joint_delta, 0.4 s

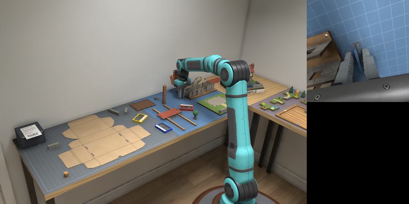R joints 16 15 96 0 69 -12, 762 -206 25, 0 0 -100, 8 100 0, 19. Base. Camera -553 1078 942, 69 -55 -47, -61 -79 3

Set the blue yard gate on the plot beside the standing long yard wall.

R501499496500506499481 B500500500
